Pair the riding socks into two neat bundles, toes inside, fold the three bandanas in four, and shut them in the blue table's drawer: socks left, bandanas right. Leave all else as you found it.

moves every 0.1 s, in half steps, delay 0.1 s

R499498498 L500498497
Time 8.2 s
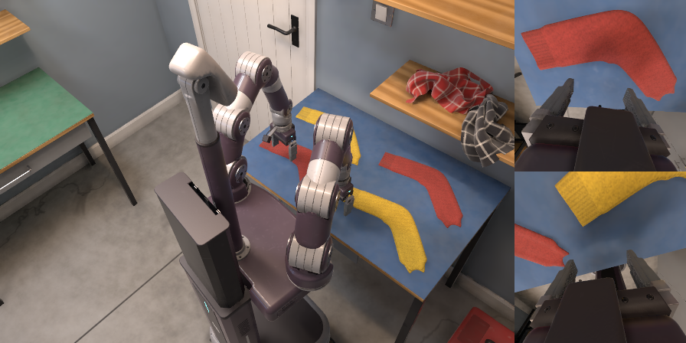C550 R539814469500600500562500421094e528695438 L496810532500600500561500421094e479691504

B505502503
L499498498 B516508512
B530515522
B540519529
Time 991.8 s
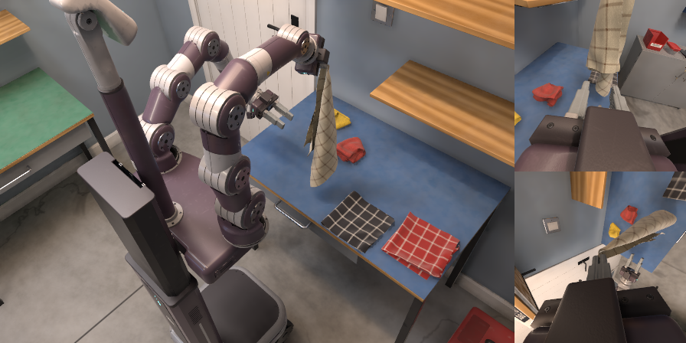C550 R527684496536572559475569432002e467640404 L501762522573531439436500423040e440684530

L500498497
hold
hold
hold
hold
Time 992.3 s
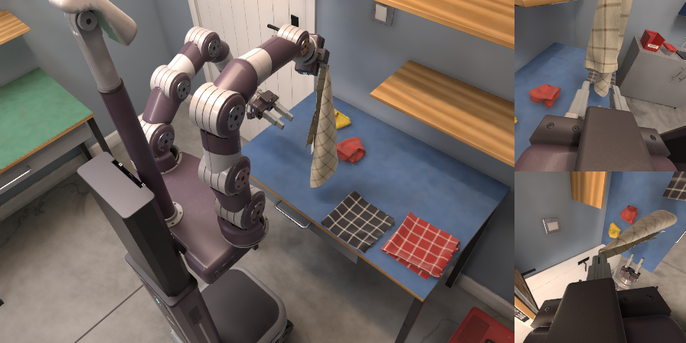C550 R527684496536572559475569432002e467640404 L501762522573531439436500423040e441684530

hold
R499498499500502500500 L497498494500494500500
R500498500500504500500 L498498489500488500500
R500498500500506500500 L498498486500480500500
R501498501501508499500 L497500481501476501503
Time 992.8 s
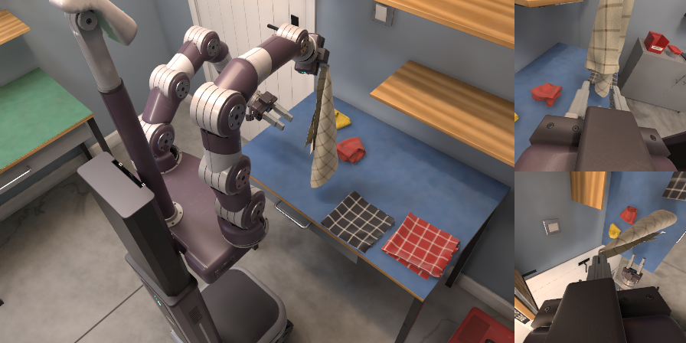C550 R527684496537572558473569432002e467640405 L501762520578531445443500418040e440682528

R501498501501508499500 L497498481501476501500
R503498500500508500500 L497498481501474501496
R501498501500508500500e504502504 L500500482501474501500e508482485
R501498501500508500500e503500506 L500500482501474501500
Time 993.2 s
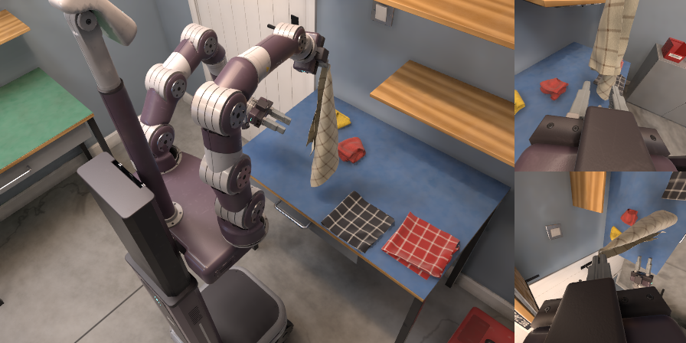C550 R527684497541572556470569434002e468640406 L501762516587532462460500408037e440677524

R501498501500508500500e503498506 L501500483501476501500
R501500501500508500500e503498506 L501500483500476500500
R501500501501508499500 L501500483500474500500
R501498501501508499500 L504498486501474501503
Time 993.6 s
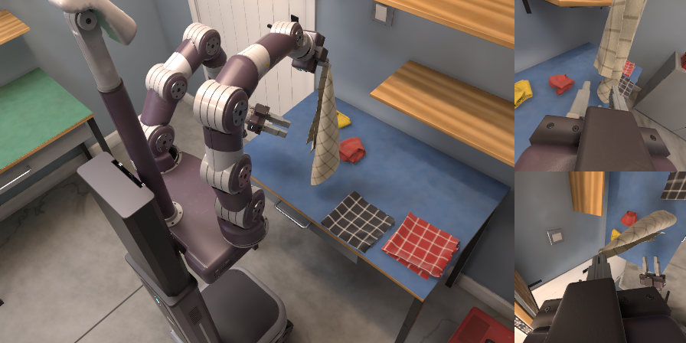C550 R528685498545572554466569436002e468640407 L501762513592533479478500402037e443675519

R501498501500508500500 L506498486500474503500
R501498501500508500500 L506500486500474503495
R500498503500508500500 L506500486501474501500
R500498503500508500500 L506500486501474501500
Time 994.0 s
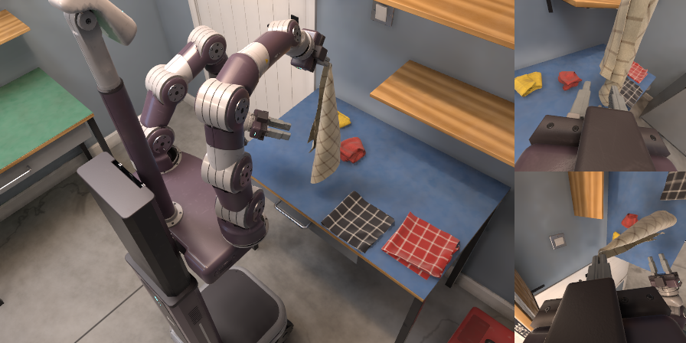C550 R529685499548572551462569438002e469640408 L503763510594534497497500400035e448674511

R501498501500508500500 L508500485500474500500
R501498501500508500500 L508500485500474500500
R501498501501508499500 L509500486501474501500
R501498501501508499500 L509500486500474503500
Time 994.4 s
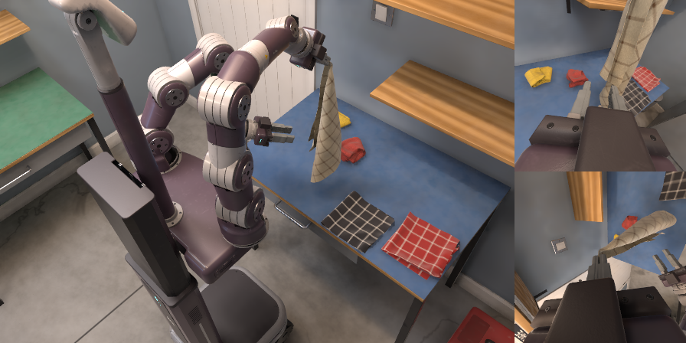C550 R529685500551572548458569441002e470640410 L506763507592535515517500401035e455674499

R499498501500508500500 L509500484499474501503
R499496501500508500500 L511500485500474500500
R500496503500508500500 L511500485501474501495
R500498503500508500500 L512500484501474501500
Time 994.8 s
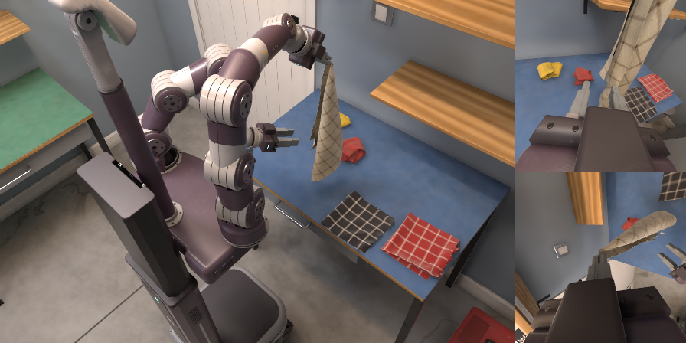C550 R530684501553572544455569443002e470640412 L508763504587536533535500406033e460674485

R500498503501506499500 L512500484500476500500
R499498501501506499500 L511500488500478500500
R499498501500506500500 L508498490499484501500
L503498492499490501500
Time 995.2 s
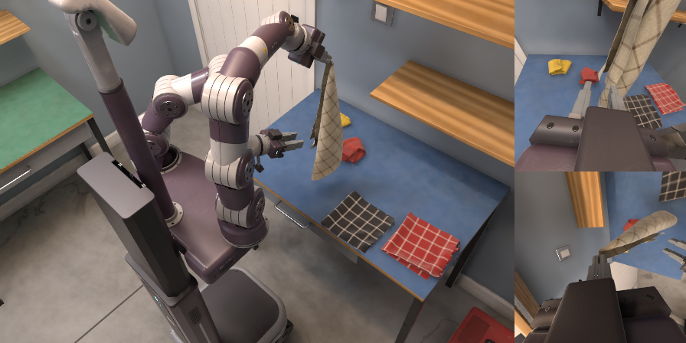C550 R530684501556572542452569446002e471640414 L511764502581537546549500413033e462674474

L502498496500494500503
hold
L499498499500500500496
hold
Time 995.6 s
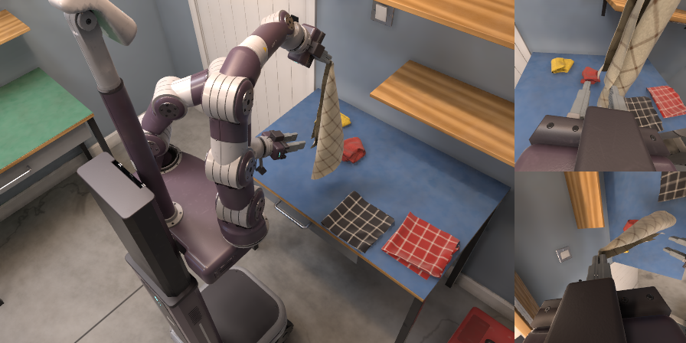C550 R530684501556572542452569446002e471640414 L511764501580537548551500414032e462674473

hold
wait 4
R497498500 L497498503
hold
hold
